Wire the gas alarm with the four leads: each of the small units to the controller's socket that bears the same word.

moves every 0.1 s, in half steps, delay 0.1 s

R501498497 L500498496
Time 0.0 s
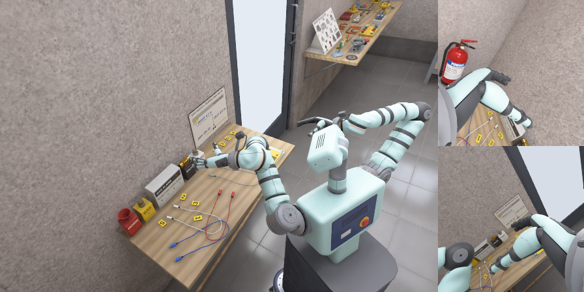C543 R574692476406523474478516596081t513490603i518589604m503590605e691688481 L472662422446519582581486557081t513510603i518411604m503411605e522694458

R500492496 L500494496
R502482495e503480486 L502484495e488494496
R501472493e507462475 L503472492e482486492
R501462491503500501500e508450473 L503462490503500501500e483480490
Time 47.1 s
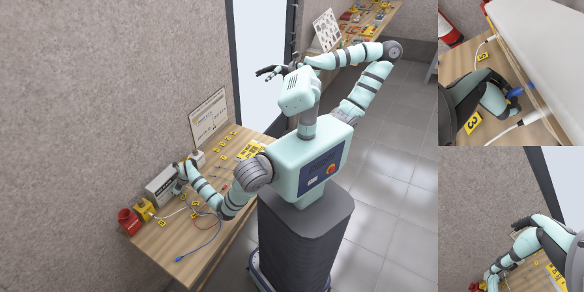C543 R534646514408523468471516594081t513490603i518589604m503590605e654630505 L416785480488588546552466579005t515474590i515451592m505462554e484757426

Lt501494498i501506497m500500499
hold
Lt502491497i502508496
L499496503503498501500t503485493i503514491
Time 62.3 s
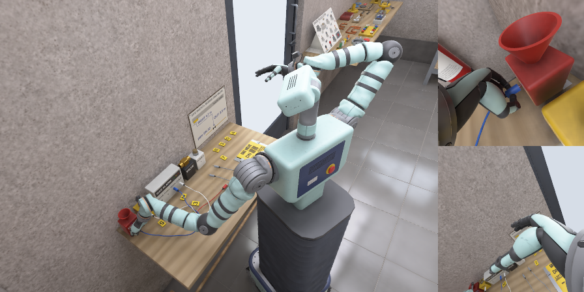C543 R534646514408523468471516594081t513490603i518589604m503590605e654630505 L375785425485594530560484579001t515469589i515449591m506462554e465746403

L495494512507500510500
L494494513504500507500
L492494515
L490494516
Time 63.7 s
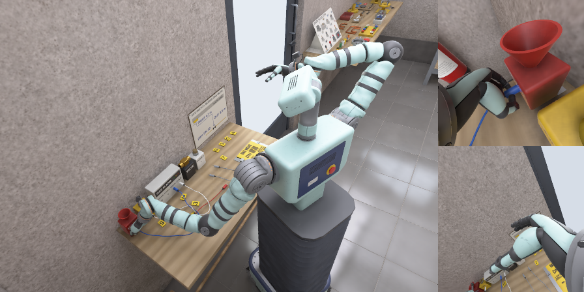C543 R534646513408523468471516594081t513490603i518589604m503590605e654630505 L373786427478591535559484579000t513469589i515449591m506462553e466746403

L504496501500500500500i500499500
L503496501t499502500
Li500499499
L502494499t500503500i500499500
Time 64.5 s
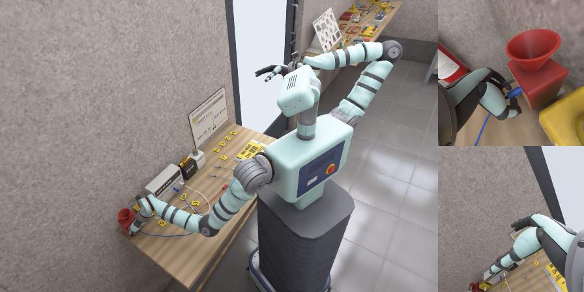C543 R534646514408523468471516594081t513490603i518589604m503590605e654630505 L374781426478591535560484578013t513478590i514441591m506463556e467747402

L524452482499528503500t501502500m499500504
L527458481499532503500e516496445
L536466488499536503500m500500502
L543474497499536503500
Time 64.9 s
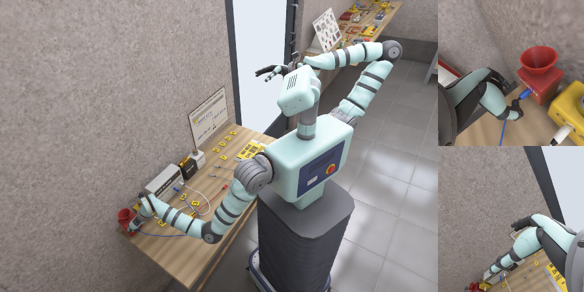C543 R534646514408523468471516594081t513490603i518589604m503590605e654630505 L379771423484591537575487565017t514481590i514439591m505464561e470747392

L547480504501536502500
L550486511501536502500
L549490516499534503500
L547494516501534502500
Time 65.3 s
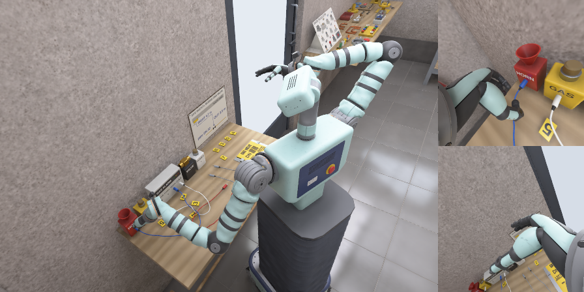C543 R534646514408523468471516594081t513490603i518589604m503590605e654630505 L390767424493591540591489539017t514481590i514440591m505464562e478747380

L546496519501536502500
L546498519501536502500
L543498518501532502500
L539498517501528502500
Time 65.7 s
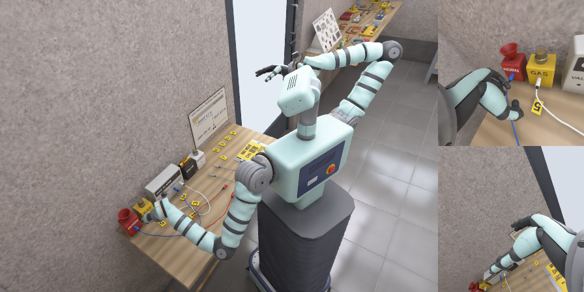C543 R534646514408523468471516594081t513490603i518589604m503590605e654630505 L401767428502592540599492513017t514481590i514440591m505464562e483746374

L530498516503524501500
L523498512503518501500
L513496506500510500500
hold
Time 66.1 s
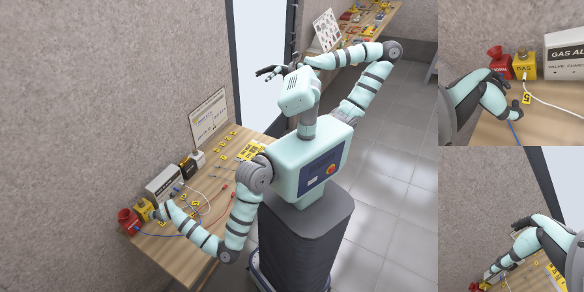C543 R534646514408523468471516594081t513490603i518589604m503590605e654630505 L406767430507591540600493498017t514481590i514440591m505464562e486745372

hold
hold
L503498501
hold
B502494502
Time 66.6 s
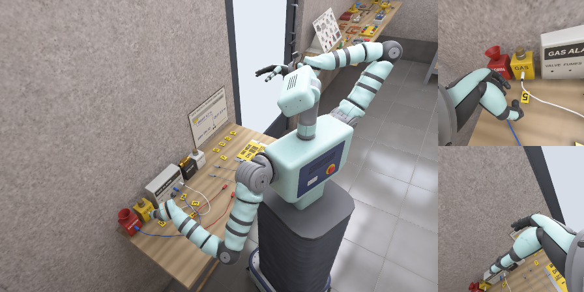C543 R534646514408523468471516594081t513490603i518589604m503590605e654630505 L407767431508591540600493497017t514481590i514440591m505464562e485745371

B506483507
B510472512
B513462516
B516453519
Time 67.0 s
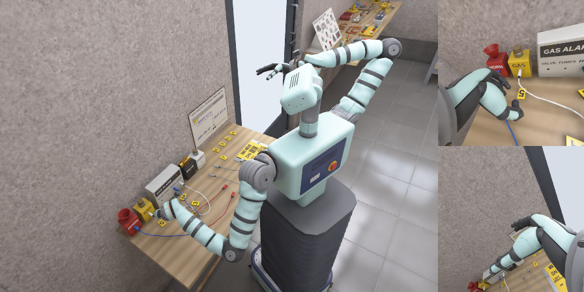C543 R538646521409523465468516593081t513490603i518589604m503590605e660631518 L414768434507591540600492500017t514481590i514440591m505464562e496745378

B519447521
B521443523
L496500499 B521441524
B521442524
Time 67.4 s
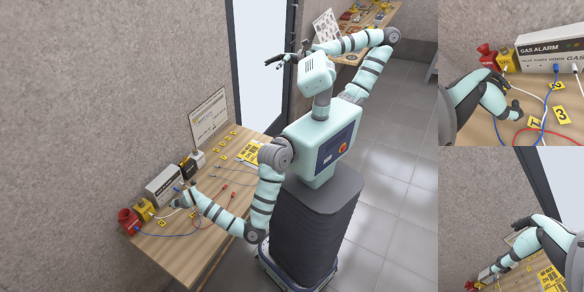C543 R550646542412523458461516591081t513490603i518589604m503590605e670630546 L432767446504591540599493507017t514481590i514440591m505464562e516745395

B520446522
B517451520
B514459517
B511468513
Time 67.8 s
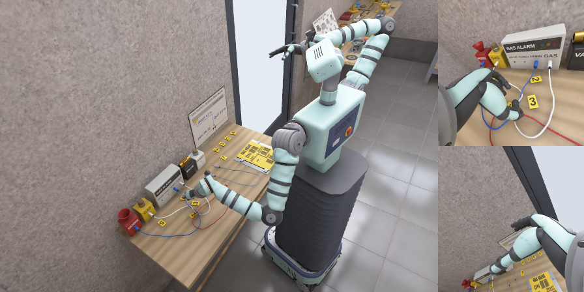C543 R558646561415522453456516588081t513490603i518589604m503590605e677630571 L446766457501592540599493513017t514481590i514440591m505464562e533745411

B507479508
B503491504
hold
hold
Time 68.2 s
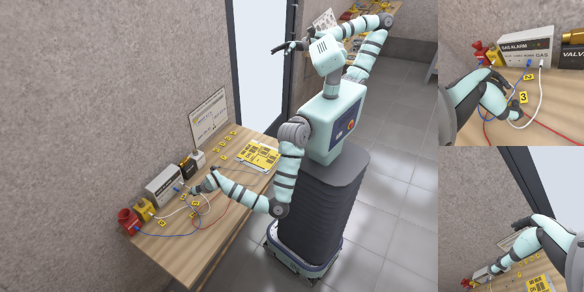C543 R559646565416523451454516587081t513490603i518589604m503590605e678629577 L449767459500592540599493515017t514481590i514440591m505464562e537745415

hold
hold
hold
hold
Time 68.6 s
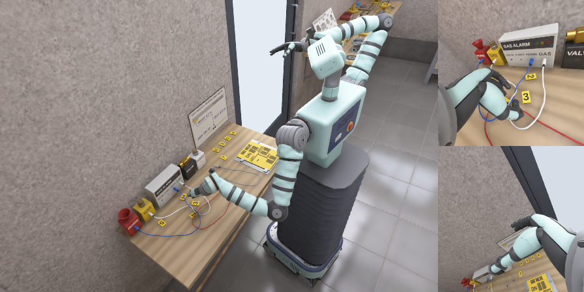C543 R559646564415523452454516587081t513490603i518589604m503590605e679630577 L449767459501591541599493515017t514481590i514440591m505464562e537745415

hold
hold
hold
L509498505500508500500
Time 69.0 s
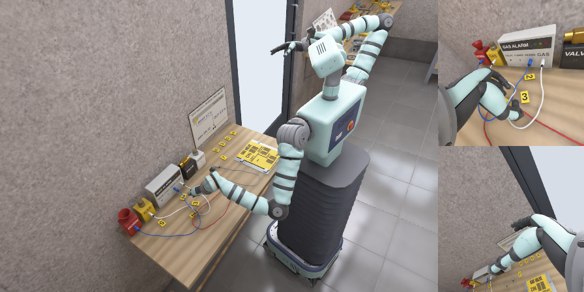C543 R559646564415523452454516587081t513490603i518589604m503590605e679630577 L449767459501591540599493515017t514481590i514440591m505464562e537745415

L520498514500516502500
L529496523500524502500
L536496530500530502500
L542498531501534504500
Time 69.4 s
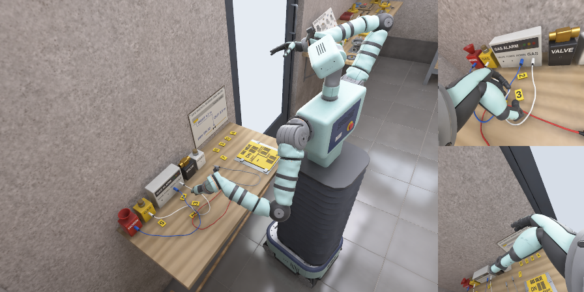C543 R559646564415523452454516587081t513490603i518589604m503590605e679630577 L454767462505592540600494501017t514481590i514440591m505464562e539744413

L542500531502536504500
L542502531502538502500
L542504531502538502500
L540510531502536504500e510502499
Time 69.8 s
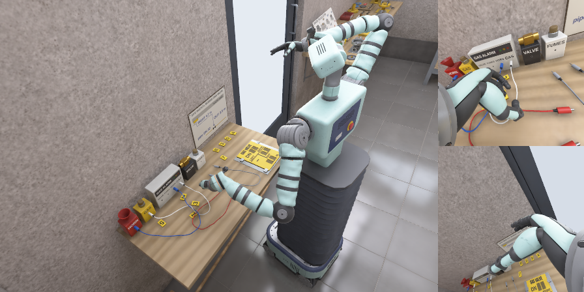C543 R559646564415523452454516587081t513490603i518589604m503590605e679630577 L465768470515591538595497469017t514481590i514440591m505464562e543742409

L538514531502536504500e506504503
L532520528502534502500e502504504
L525526523502532502500e499504506
L516526516502526500500e497506506
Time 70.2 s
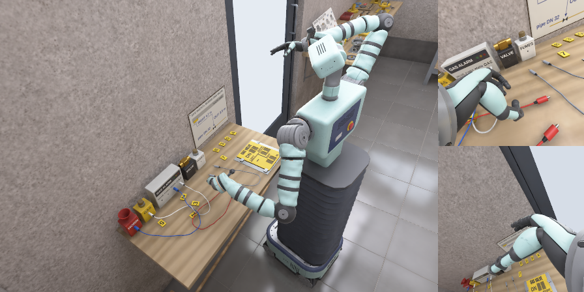C543 R559646564415523452454516587081t513490603i518589604m503590605e679630577 L473773476522591534584500445017t514481590i514440591m505464562e544743410

L509524509500518500500
L505522505500510500500
L503516506
L502506504
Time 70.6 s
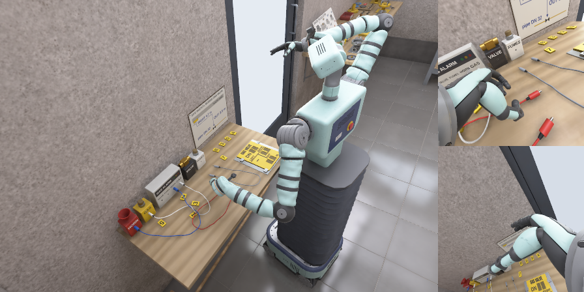C543 R559646564415523452454516587081t513490603i518589604m503590605e679630577 L474778477525591532579500438017t514481590i514440591m505464562e543744412

hold
hold
L500498500
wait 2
L505508511
L513520525
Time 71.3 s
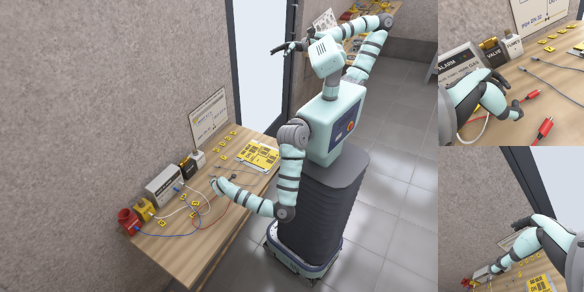C543 R559646564415523452454516587081t513490603i518589604m503590605e679630577 L474779477525591532579500438017t514481590i514440591m505464562e543745412

L516530534
L517536536498500502500
L516538530
L511536521
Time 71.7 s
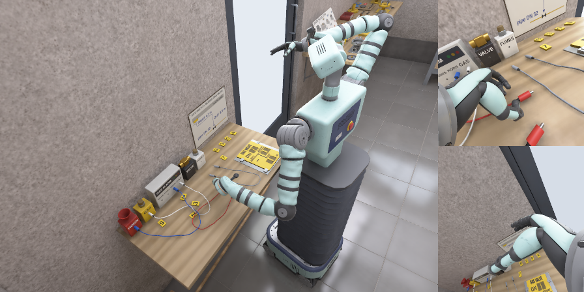C543 R559646564415523452454516587081t513490603i518589604m503590605e679630577 L477786484525592532579500438017t514481590i514440591m505464562e546749417

L505530509
L502524504e510510517
L500516500
L500510500
